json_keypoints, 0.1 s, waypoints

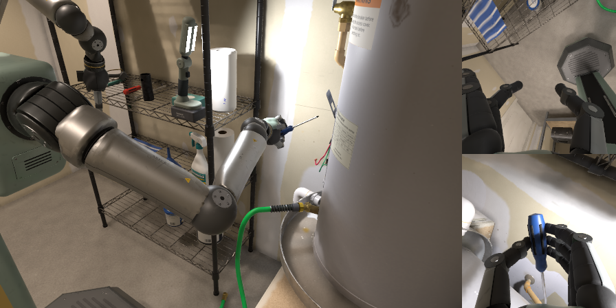R 737 -411 897, 92 3 -39, 32 53 79, 18, tips 0 -19 144, 23 16 146, 0 17 146, -23 17 146. L 368 108 1006, 5 30 -95, -53 -80 -28, 55, tips 0 37 145, 23 -101 131, 0 -35 146, -23 -101 131. Camera -194 -815 1355, 73 49 -48, 55 -83 0
{"right": {"points": [626.8, -413.8, 943.8, 731.1, -420.6, 881.9, 743.2, -400.5, 911.6], "thumb": [0.0, -18.9, 143.8], "index": [23.0, 15.9, 146.0], "middle": [0.0, 16.6, 146.3], "ring": [-23.0, 17.3, 145.8]}, "left": {"points": [361.7, 72.2, 1120.1, 348.3, 77.9, 995.3, 388.0, 137.6, 1016.1], "thumb": [0.0, 37.1, 144.7], "index": [23.0, -100.8, 130.9], "middle": [0.0, -35.3, 146.3], "ring": [-23.0, -100.8, 130.9]}}

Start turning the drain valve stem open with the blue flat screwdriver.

{"right": {"points": [653.0, -408.8, 955.7, 756.9, -416.3, 894.9, 766.4, -406.7, 914.8], "thumb": [0.0, 8.8, 129.6], "index": [23.0, 0.6, 139.7], "middle": [0.0, 0.7, 139.7], "ring": [-23.0, 1.5, 139.8]}, "left": {"points": [361.5, 73.9, 1120.6, 348.5, 78.6, 995.7, 388.1, 137.9, 1015.9], "thumb": [0.0, 36.8, 144.6], "index": [23.0, -103.3, 128.4], "middle": [0.0, -35.0, 146.3], "ring": [-23.0, -103.3, 128.4]}}
